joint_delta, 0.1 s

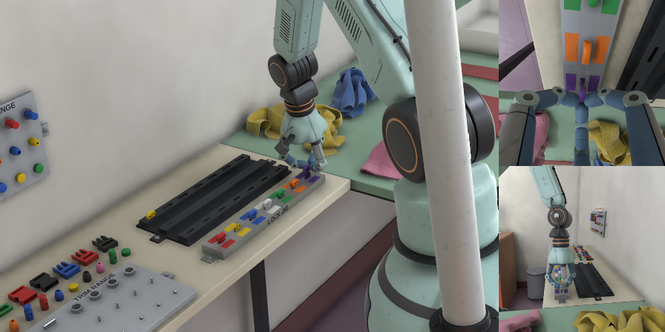R joints 47 41 106 -12 21 7, 293 -415 37, -4 -21 -98, 74 -66 11, 4, tips 0 -12 133, 9 6 133, -6 3 132. Torso joints 277. Base. Camera -176 1067 855, 34 -82 -46, -94 -34 -7

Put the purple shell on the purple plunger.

R500503500498497502498t500501500i499498498m500500500 B500500500
